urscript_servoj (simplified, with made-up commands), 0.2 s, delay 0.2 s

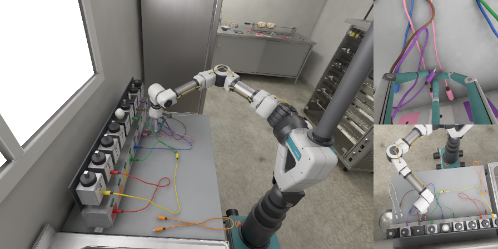R joints 111 49 -114 91 94 -77 -2, 678 -359 14, 7 -8 -99, 75 67 0, 19, tips 0 -26 199, 9 6 200, -9 5 199. Torso joints 274. Base. Camera 533 521 781, -4 -79 -61, -100 -2 9
servoj([1.9420, 0.8530, -1.9974, 1.5820, 1.6335, -1.3453, -0.0328])
rq_move(227)
set_thumb([0.000, -0.026, 0.199])
set_index([0.009, 0.006, 0.200])
set_middle([-0.009, 0.005, 0.199])
set_torso([0.274])
set_base([0.000, 0.000, 0.0000])

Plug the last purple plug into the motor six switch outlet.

servoj([1.9398, 0.8579, -1.9977, 1.5835, 1.6318, -1.3417, -0.0353])
rq_move(255)
set_thumb([0.000, -0.020, 0.199])
set_index([0.000, 0.000, 0.199])
set_middle([-0.002, 0.001, 0.200])
